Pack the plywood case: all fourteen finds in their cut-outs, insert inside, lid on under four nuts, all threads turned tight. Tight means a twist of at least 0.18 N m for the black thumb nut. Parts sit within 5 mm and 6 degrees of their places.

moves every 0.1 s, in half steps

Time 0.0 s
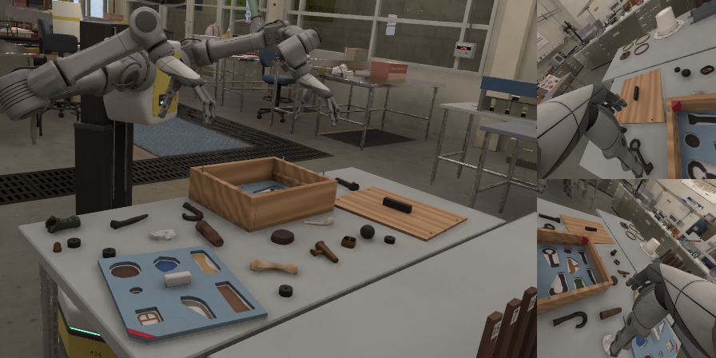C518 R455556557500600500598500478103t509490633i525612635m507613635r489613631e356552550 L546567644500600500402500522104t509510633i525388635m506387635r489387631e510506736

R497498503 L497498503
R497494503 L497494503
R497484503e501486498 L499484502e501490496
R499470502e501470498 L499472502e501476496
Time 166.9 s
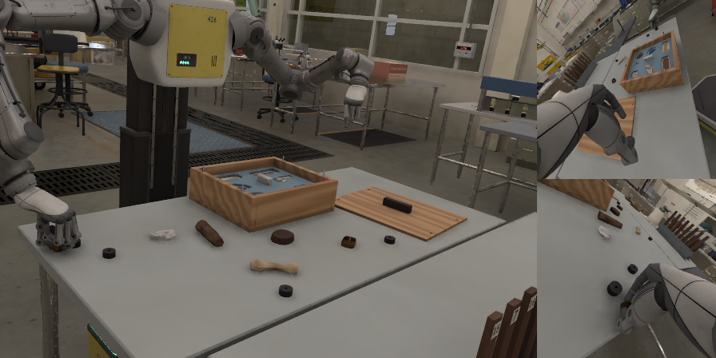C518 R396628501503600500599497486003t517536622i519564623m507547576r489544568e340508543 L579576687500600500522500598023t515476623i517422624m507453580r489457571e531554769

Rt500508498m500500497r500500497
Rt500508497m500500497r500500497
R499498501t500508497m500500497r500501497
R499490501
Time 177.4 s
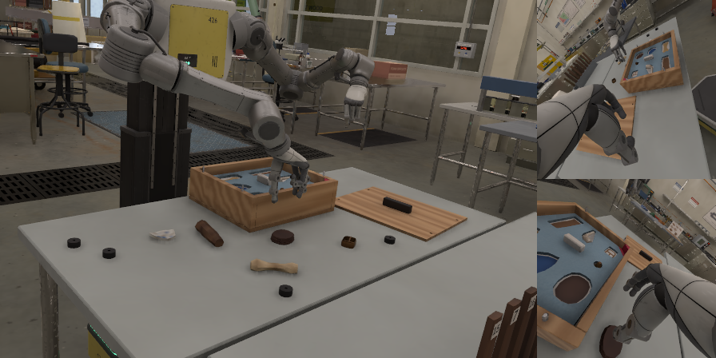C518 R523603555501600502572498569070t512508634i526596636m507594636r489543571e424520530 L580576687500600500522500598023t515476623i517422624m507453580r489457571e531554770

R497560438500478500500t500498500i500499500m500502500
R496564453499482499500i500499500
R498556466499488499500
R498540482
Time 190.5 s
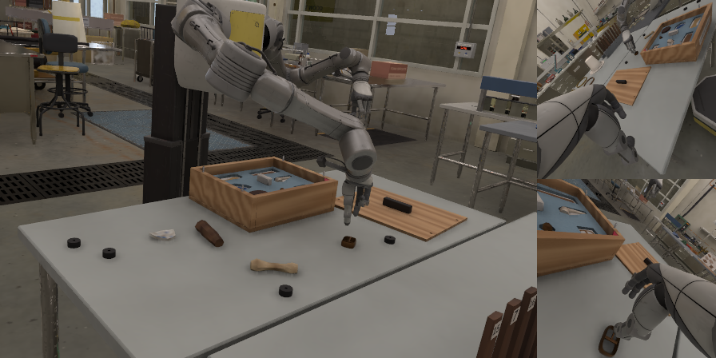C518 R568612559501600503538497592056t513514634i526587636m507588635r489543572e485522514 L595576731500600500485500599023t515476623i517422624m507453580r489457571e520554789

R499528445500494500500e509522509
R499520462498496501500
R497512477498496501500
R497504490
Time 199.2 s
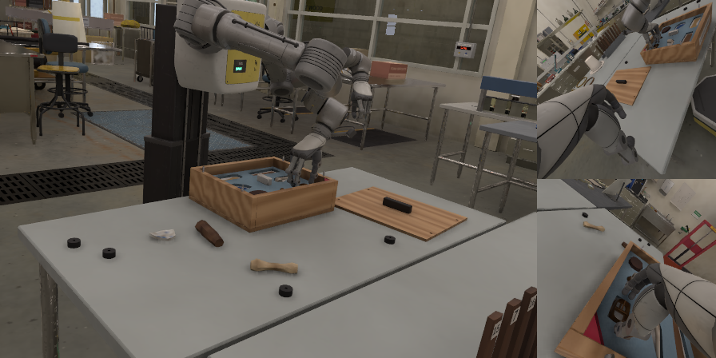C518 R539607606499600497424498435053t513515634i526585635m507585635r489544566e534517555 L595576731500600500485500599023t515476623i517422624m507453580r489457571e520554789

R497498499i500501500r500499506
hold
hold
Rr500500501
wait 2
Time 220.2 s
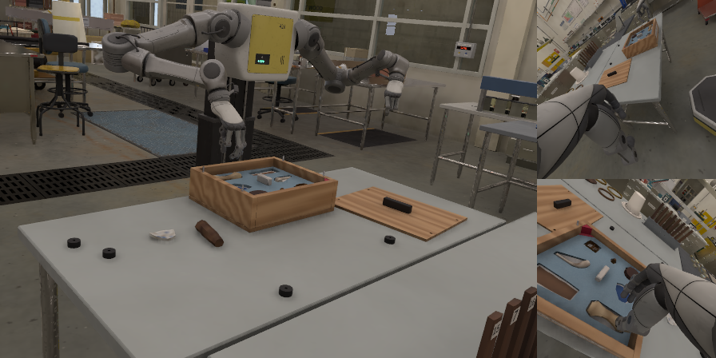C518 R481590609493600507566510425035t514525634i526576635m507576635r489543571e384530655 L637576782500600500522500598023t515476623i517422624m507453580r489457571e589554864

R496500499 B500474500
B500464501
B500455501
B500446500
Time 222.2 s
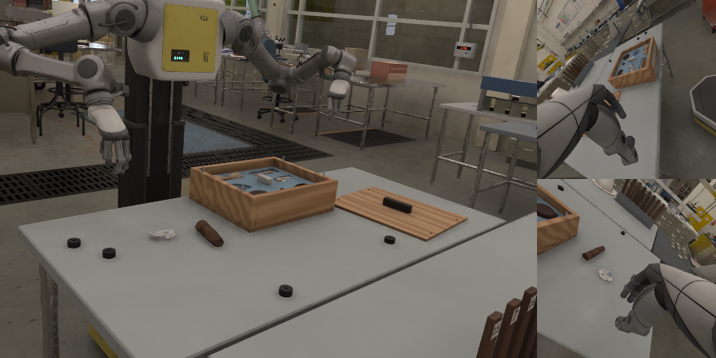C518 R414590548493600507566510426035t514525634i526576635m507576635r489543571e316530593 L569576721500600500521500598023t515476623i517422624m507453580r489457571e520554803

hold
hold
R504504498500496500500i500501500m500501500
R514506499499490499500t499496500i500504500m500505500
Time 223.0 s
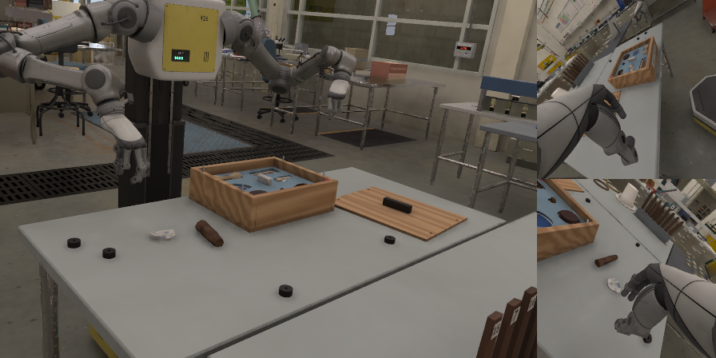C518 R425595546493600504583508445044t514521634i526580636m507581635r489543571e323534588 L569576721500600500521500598023t515476623i517422624m507453580r489457571e520554803

R587536487497444494500
R593538487498440493500
R596540487498438493500
R597540486498436493500
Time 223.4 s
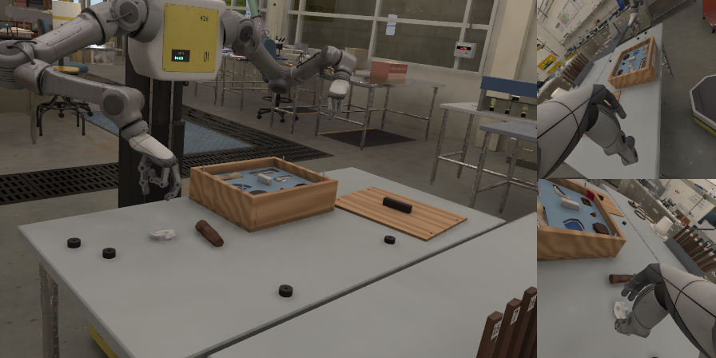C518 R443603543495600501598505480044t514521634i526581636m507581636r489543571e339538578 L569576721500600500522500598023t515476623i517422624m507453580r489457571e520554803

R597540486501436493500
R597538486501438493500
R591536486501442493500
R582532488500446494500
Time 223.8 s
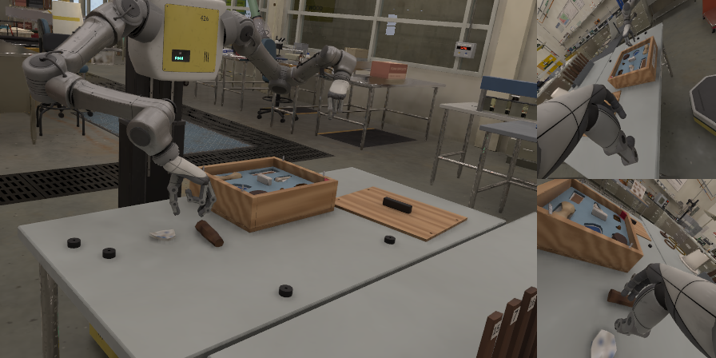C518 R465613539500600501596500529044t514521634i526581636m507581635r489543571e364543570 L569576721500600500522500598023t515476623i517422624m507453580r489457571e520554803

R568526491500454494500
R552520493498464496500
R534512496500476497500
R520506496500486500500
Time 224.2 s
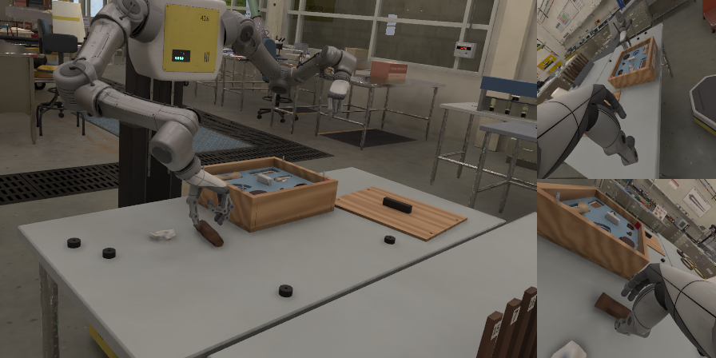C518 R476617538502600502586497551044t514521634i526581636m507581635r489543571e383546568 L569576721500600500522500598023t515476623i517422624m507453580r489457571e520554803

R507502498500494500500
hold
hold
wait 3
R496498499
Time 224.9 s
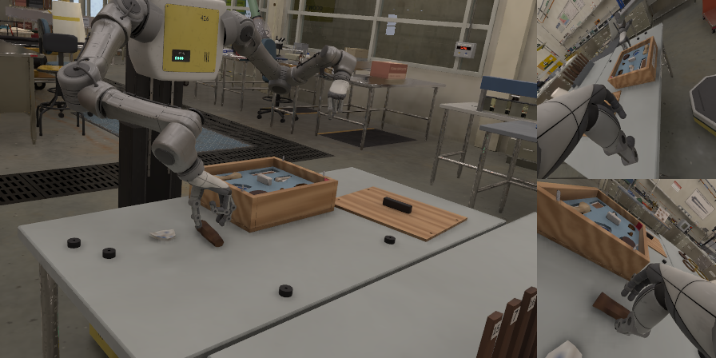C518 R477617537502600502585498552044t514521634i526581636m507581635r489543571e386546568 L569576721500600500521500598023t515476623i517422624m507453580r489457571e520554803

hold
hold
hold
R502506504499500499500
R503514506
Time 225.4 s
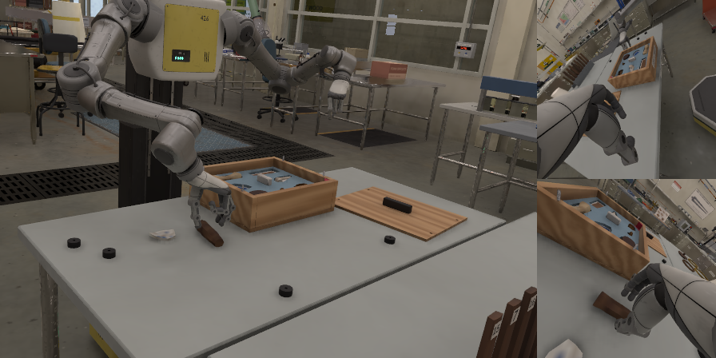C518 R476617537502600502585498552044t514521634i526581636m507581635r489543571e386546568 L569576721500600500521500598023t515476623i517422624m507453580r489457571e520554803

R502526507
R500532503
R499530501
R497520500
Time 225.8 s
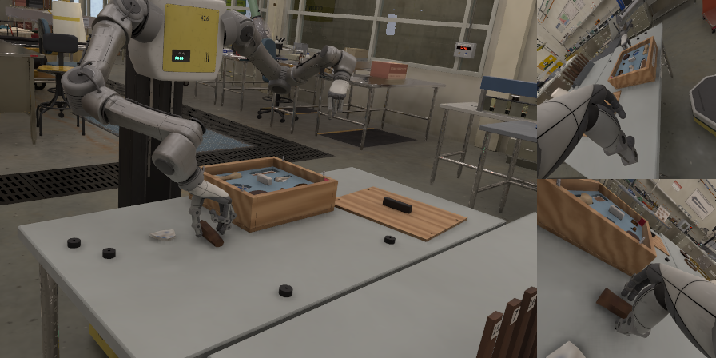C518 R477624538502600501585497552044t514521634i526581636m507581635r489543571e388549570 L569576721500600500521500598023t515476623i517422624m507453580r489457571e520554803

hold
hold
hold
Rt501505500i500496500m500496500
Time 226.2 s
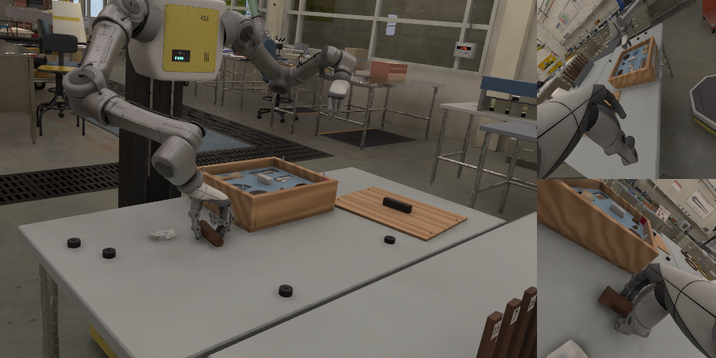C518 R477625538502600501585498552043t514521634i526580636m507581635r489543571e389550570 L569576721500600500522500598023t515476623i517422624m507453580r489457571e520554803

Rt501507500i500495500m500495500
Ri500495500m500495500
Rt501505500i500495500m500495500
Rt501505500i500495500m500495500
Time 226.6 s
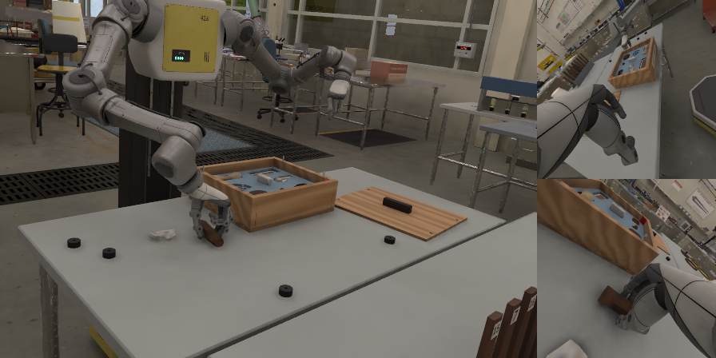C518 R477625538502600501585498552030t515528635i526574636m507574636r489543571e389550570 L569576721500600500521500598023t515476623i517422624m507453580r489457571e520554803

Rt501505500i500494500m500495500
R499500501t500502499i500499499m500499499
Rt501510497i499496498m500496498r500500499
Rt502518495i499492498m499493497r500500497
Rt502523493i499489497m499490496
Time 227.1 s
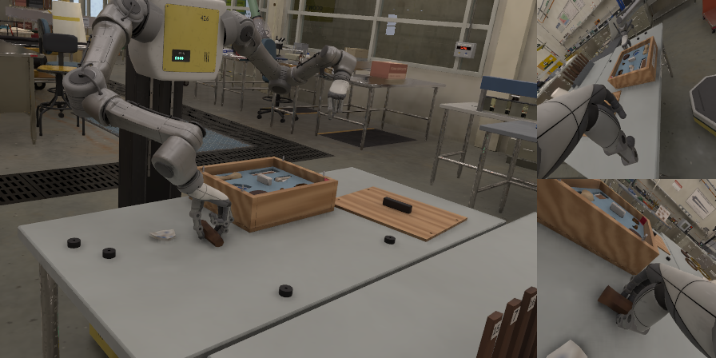C518 R477625538502600501585498552027t515529634i526573635m507573635r489543570e389550570 L569576721500600500521500598023t515476623i517422624m507453580r489457571e520554803

Rt502521494r500500497
Rt502521494r500500497
Rt502521494r500500497
Rt502521493m500491497r500500497
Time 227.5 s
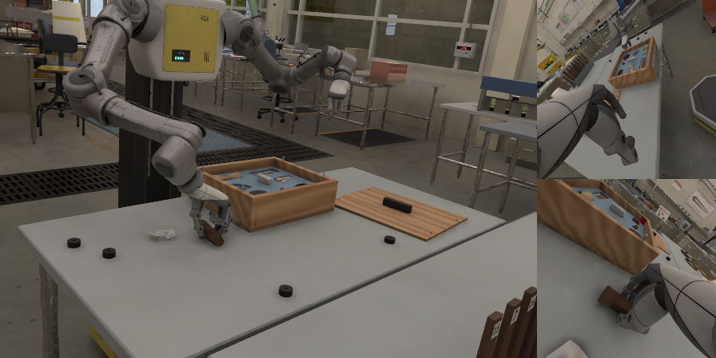C518 R477625538502600501585498552026t515530634i526572635m506572635r489544566e389550570 L569576721500600500522500598023t515476623i517422624m507453580r489457571e520554803

Rt502521493r500501497
R497492500t501521493r500501497
R497482500t501521494r500501497
R497468500t501520494
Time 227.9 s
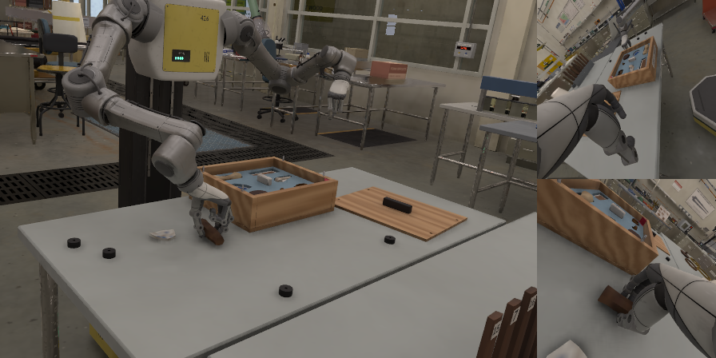C518 R477624538502600501585498552026t515530634i526572635m507572635r489545562e388549570 L569576721500600500522500598023t515476623i517422624m507453580r489457571e520554803

R499456501t501520494r500501498
R499440501t501520494
R500424503t501520494r499502499
R502414510500504500500t501520494
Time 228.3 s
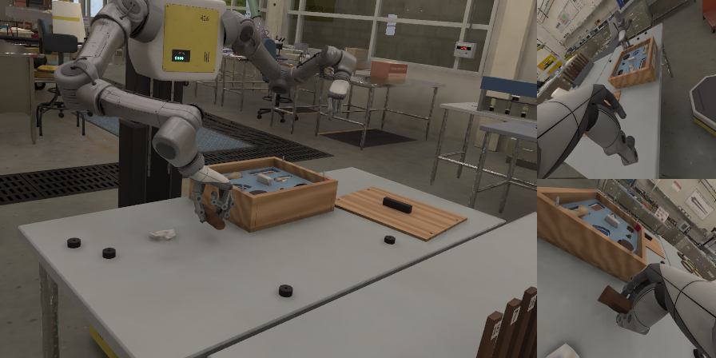C518 R477612538502600501585498552026t515530634i526572635m507572635r489546560e384545568 L569576721500600500522500598023t515476623i517422624m507453580r489457571e520554803

R505410524500510500500t501520494
R510418542500518500500t501520494
R517436561500524503500t501520494
R525458580499532504500t501520494
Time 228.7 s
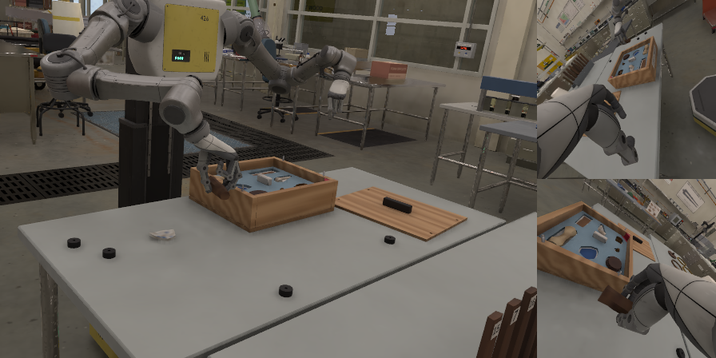C518 R480595546501600500591499541026t515530634i526572635m507572635r488547560e376539566 L569576721500600500522500598023t515476623i517422624m507453580r489457571e520554803

R530476595499538504500t501520494
R533490606500542503500t501520494i498489497
R533498609500544503500t501520494
R536498609500544503500t501520494
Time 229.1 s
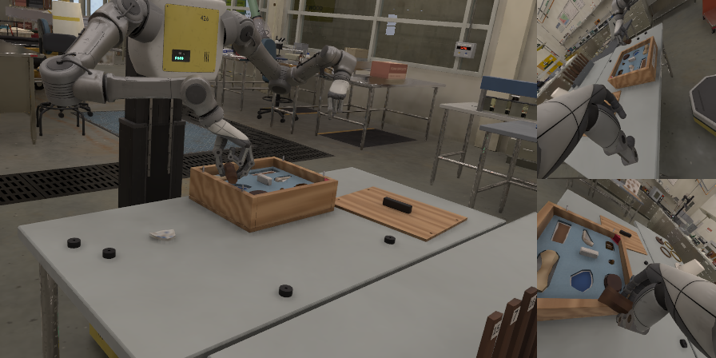C518 R486592567498600499599503513026t515530634i526572635m507572635r488547560e376545568 L569576721500600500521500598023t515476623i517422624m507453580r489457571e520554803

R536498609500544503500t501520494
R535498607502544504500t501520494
R535500607502544504500t501520494
R535498607500544506500t501520494
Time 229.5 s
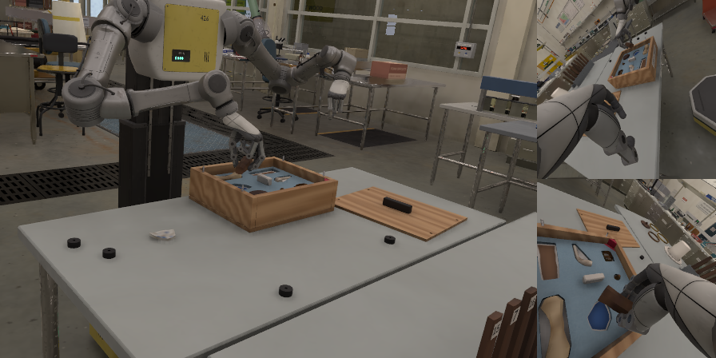C518 R494592590495600501598506481026t515530634i526572635m507572635r488547560e387559576 L569576721500600500522500598023t515476623i517422624m507453580r489457571e520554803

R535498607500544506500t501520494
R535498607502544504500t501520494
R535500607502544504500t501520494
R533504606502544504500t501520494
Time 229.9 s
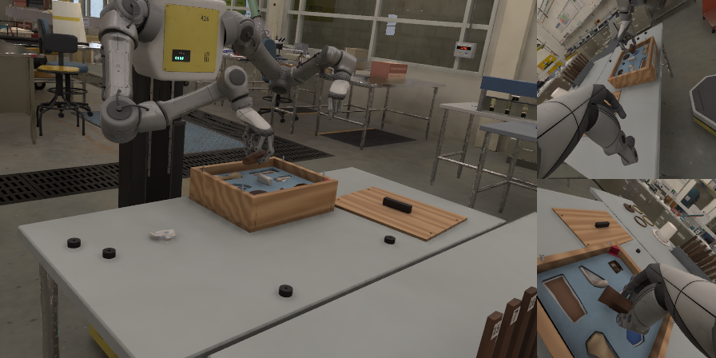C518 R502592613492600505587509451026t515530634i526572635m507572635r488547560e407571590 L569576721500600500522500598023t515476623i517422624m507453580r489457571e520554803

R530514601502542504500t500520494
R527528589502536504500t500520494e574520567
R522542574502528504500t500520494e555498534
R515542552500520503500t500520494e540490512
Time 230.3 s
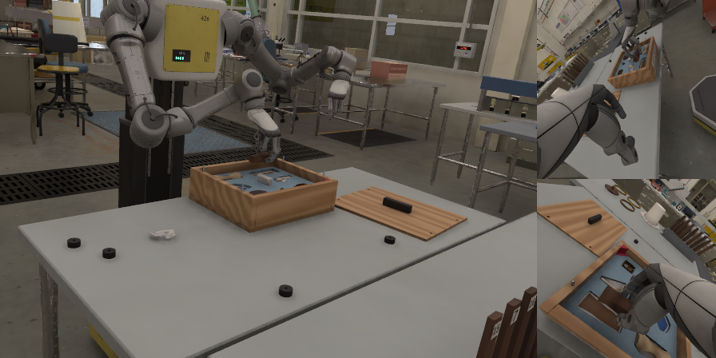C518 R508598632491599508570512430026t515530634i526572635m507572635r488547560e422576604 L569576721500600500522500598023t515476623i517422624m507453580r489457571e520554803

R509532532501514501500t500520494e526492507
R504518517t500520494e513496504
Rt500520494e506496503
Rt500520494
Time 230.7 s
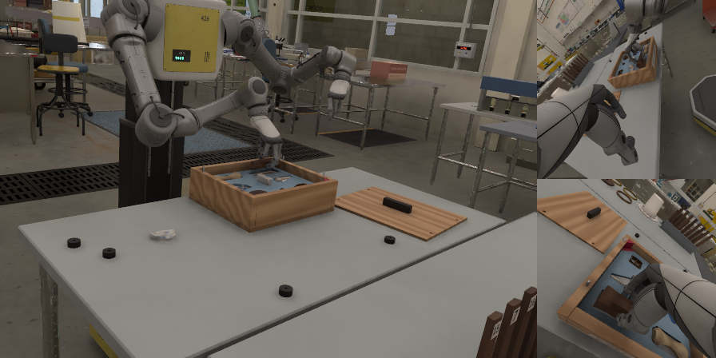C518 R510603637491599509565513425026t515530634i526572635m507572635r488547560e426575605 L569576721500600500522500598023t515476623i517422624m507453580r489457571e520554803

Rt500520494
Rt500520494
R496502499500502500500t500520494
R496510499501502499500t500520494e499494489
R496514499t500520494e499490483
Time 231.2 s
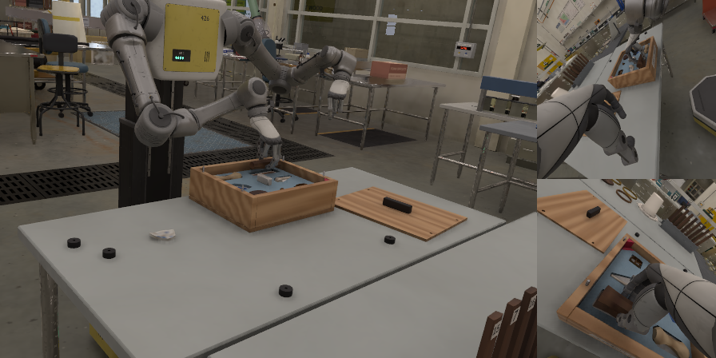C518 R510603636491599509565513425026t515530634i526572635m507572635r488547560e425574604 L569576721500600500521500598023t515476623i517422624m507453580r489457571e520554803

R497516497t500520494e502488483
R496512499t500510498i499495499m500495499e502490489
R497504500t500499500i500499500m500499500
Ri500501500m500501500
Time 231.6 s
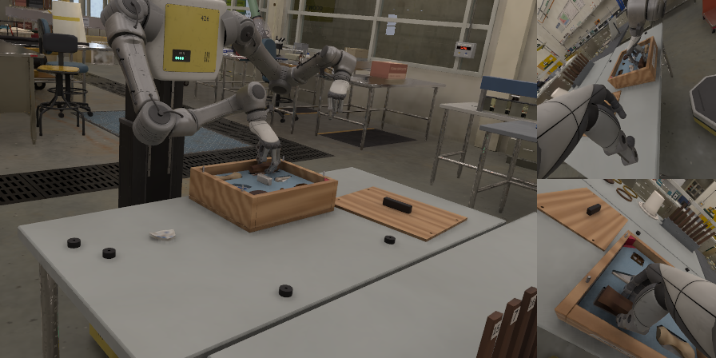C518 R509607636491599510565513425027t515529634i525573635m507572635r488547560e425573601 L569576721500600500522500598023t515476623i517422624m507453580r489457571e520554803

hold
Rt500501500i500501500m500501500
Rt500500499i500501500m500501500
Rt500498500i500504500m500503500
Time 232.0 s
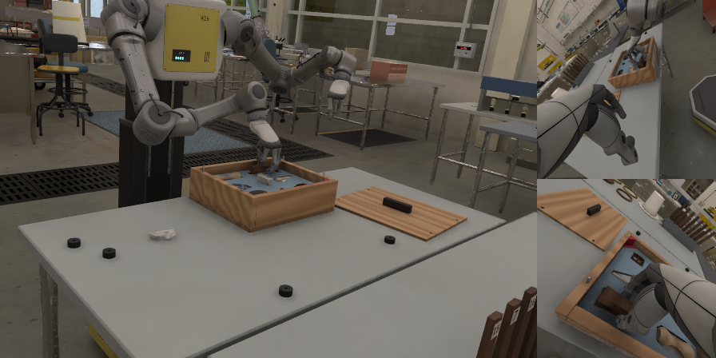C518 R510607636492599510565513425031t515527634i526575635m507574635r488547560e425573601 L569576721500600500521500598023t515476623i517422624m507453580r489457571e520554803

Rt500497500
Ri500502500r500499501
Rr500498504
Rr501497507
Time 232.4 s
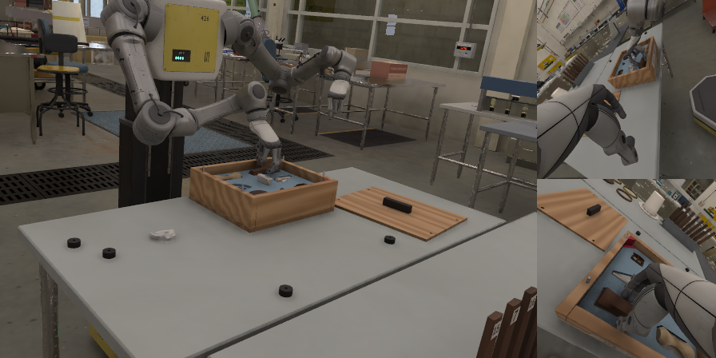C518 R510606636492599510565513425036t514525634i526577635m507577635r489545563e425573601 L569576721500600500522500598023t515476623i517422624m507453580r489457571e520554803

R500496497m500501500r501498507
Rt500499500r500499506
Rr500500504
hold
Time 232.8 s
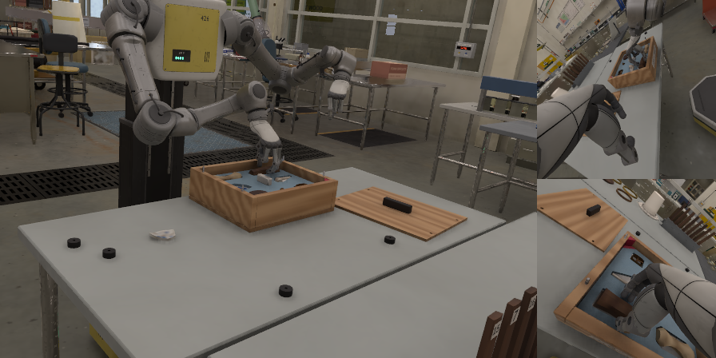C518 R510606636492599510565513425037t514524634i526577635m507578635r489544570e425572601 L569576721500600500522500598023t515476623i517422624m507453580r489457571e520554803

hold
R497500500500498500500t500503500i500497500m500497500r500500501
R496502502500494500500i500499500m500499500
R494502503t501509499i499496500m500496499r500500498
R494500503t500501500i500498500m500498500r500499500
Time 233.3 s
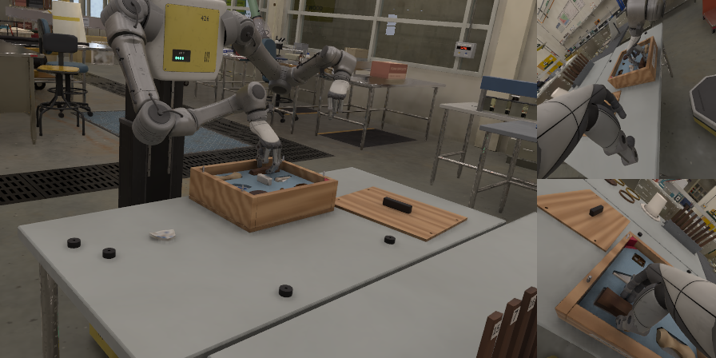C518 R510607636491599510567513427031t515528634i525575635m507576635r489544571e425572601 L569576721500600500522500598023t515476623i517422624m507453580r489457571e520554803

Rt500503500i500498500m500498500r500499500
R496498502t500510498i500494499m500494499r500500498
Rt500498500i501500500m500500501r500501501
Rt499496501i500501501m500501501
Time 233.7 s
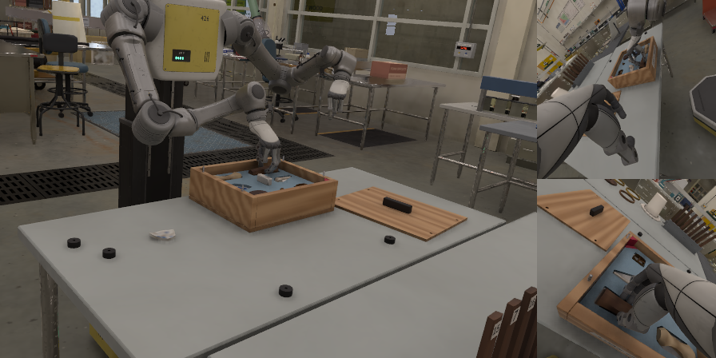C518 R509607636491599510567513427023t516533633i526572635m507572635r489543569e425573601 L569576721500600500522500598023t515476623i517422624m507453580r489457571e520554803

Rt499494501i500502500r500500502
R497496500t500498501m500501500
R497490500
R497478500
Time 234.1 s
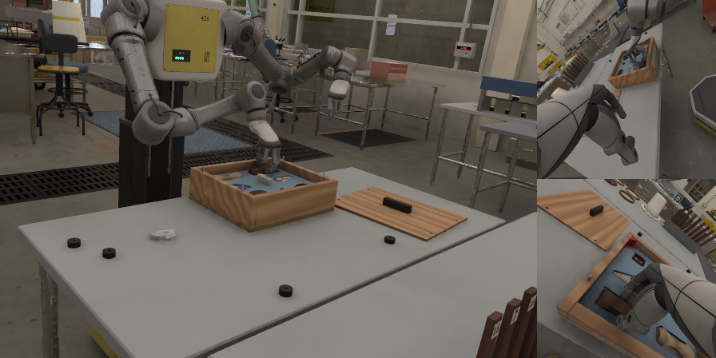C518 R509606636491599510567513427030t515527634i526574635m507574636r489543571e425572601 L569576721500600500522500598023t515476623i517422624m507453580r489457571e520554803

R497458500
R497444500497500497500
R497438503491500492500
R496444504487500488500e519482491
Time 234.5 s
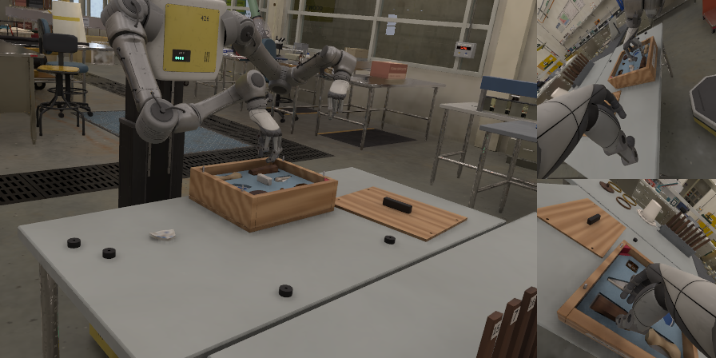C518 R509596636494600507567509426030t515528635i526574635m507574636r489543571e428570600 L569576721500600500522500598023t515476623i517422624m507453580r489457571e520554803

R494458503488500489500
R496474502491500492500
R497488500
hold
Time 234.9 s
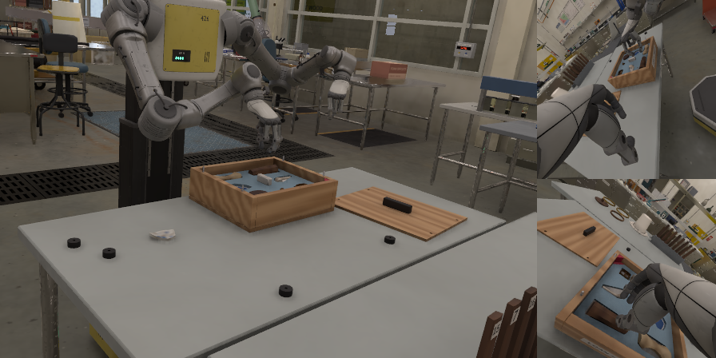C518 R509590637500600500568500426030t515528635i526574635m507574636r489543571e429568599 L569576721500600500522500598023t515476623i517422624m507453580r489457571e520554803

hold
hold
B500501499
B502506496
